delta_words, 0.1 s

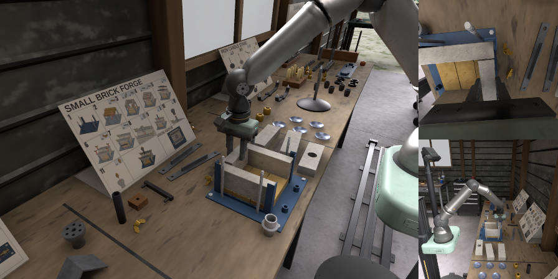R 83 454 666, 1 100 1, -83 0 55, 32. Base. Camera 556, 0 52 86, 100 0 0

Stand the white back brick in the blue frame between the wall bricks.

R down 6 close 9
